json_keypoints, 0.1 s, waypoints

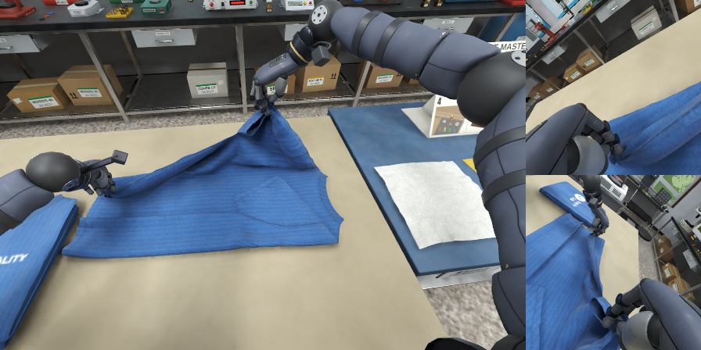R 639 -86 211, 0 3 -100, 16 99 3, 0, tips 11 58 116, 23 50 123, 4 63 128, -13 52 122, -28 54 109. L 560 356 48, 4 1 -100, -93 -36 -4, 0, tips 13 -61 115, 21 -48 122, 2 -57 126, -12 -50 122, -28 -52 109. Base. Head -7 49. Camera 128 -9 545, 66 -8 -75, -12 -99 0
{"right": {"points": [638.5, -90.5, 330.7, 637.1, -96.3, 210.4, 640.3, -76.6, 211.1], "thumb": [10.5, 57.7, 115.9], "index": [22.7, 50.4, 122.8], "middle": [3.9, 63.3, 127.7], "ring": [-12.8, 52.2, 122.2], "little": [-27.6, 53.9, 109.4]}, "left": {"points": [555.9, 354.0, 167.8, 551.1, 352.1, 47.5, 569.8, 359.2, 48.3], "thumb": [13.3, -60.8, 114.8], "index": [20.7, -47.7, 122.4], "middle": [2.1, -57.3, 125.7], "ring": [-12.3, -50.5, 122.0], "little": [-27.9, -51.6, 109.2]}, "base": [0.0, 0.0, 0.000], "head": [-0.121, 0.850]}

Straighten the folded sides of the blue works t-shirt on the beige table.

{"right": {"points": [645.6, -90.7, 330.0, 645.0, -96.6, 209.7, 648.4, -76.9, 210.4], "thumb": [19.9, 75.9, 104.2], "index": [20.0, 36.2, 115.5], "middle": [4.8, 46.5, 119.7], "ring": [-12.8, 51.6, 122.0], "little": [-27.5, 53.8, 109.4]}, "left": {"points": [567.3, 363.1, 181.7, 562.5, 361.3, 61.4, 581.2, 368.4, 62.2], "thumb": [19.7, -75.7, 104.7], "index": [19.4, -34.4, 115.5], "middle": [4.7, -45.0, 119.3], "ring": [-12.3, -51.2, 122.0], "little": [-27.7, -52.5, 109.3]}, "head": [-0.104, 0.850]}
